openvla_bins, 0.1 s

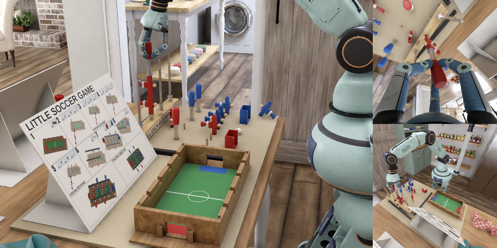R -124 -236 1518, -21 89 41, -97 -26 5, 15, tips 0 -13 145, 13 9 146, -15 9 145. Base. Camera 661, -2 -92 -39

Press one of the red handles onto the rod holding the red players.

128 127 127 128 128 128 36 128 127 129 129 129 131 126 129 131 128 128 128
